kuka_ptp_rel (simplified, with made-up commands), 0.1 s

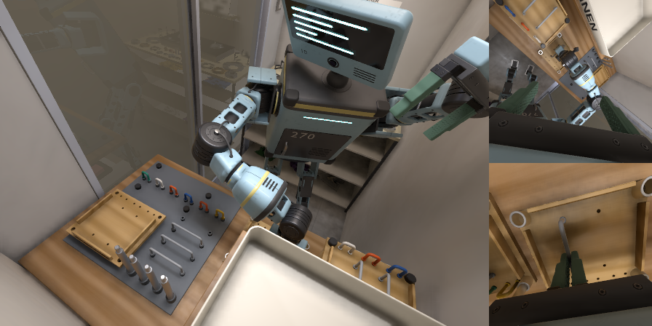R joints 116 26 -109 91 -88 73 -91, 522 -129 59, 0 -2 -100, -43 -90 1, 6. L joints 152 4 -75 39 -58 109 -112, 498 10 583, 3 -43 -90, 22 -88 42, 110. Torso joints 439. Base. Camera 851 -291 780, -72 2 -70, -7 99 10

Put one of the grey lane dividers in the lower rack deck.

R: PTP_REL {A1 -0.20, A2 -0.06, A3 -0.06, A4 -0.12, A5 -0.15, A6 -0.15, A7 -0.01}
R: GRIP(0.0)
